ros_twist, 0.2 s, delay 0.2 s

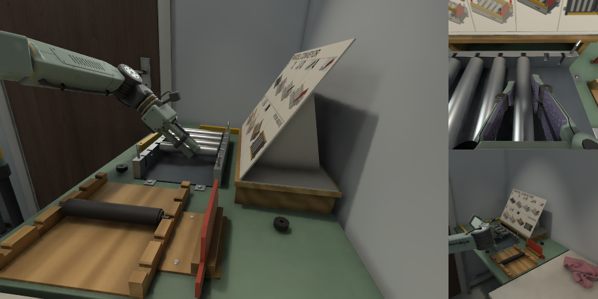R 781 141 46, 75 3 -66, 4 -100 -1, 29. Base. Camera 932 -431 268, -10 93 -36, 99 13 7

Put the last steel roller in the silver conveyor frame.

twist: {linear: {x: 0.000, y: 0.000, z: 0.000}, angular: {x: 0.00, y: 0.00, z: 0.00}}
gripper: {position: 0.044}
cmd_vel: {linear: {x: 0.000, y: 0.000}, angular: {z: 0.00}}
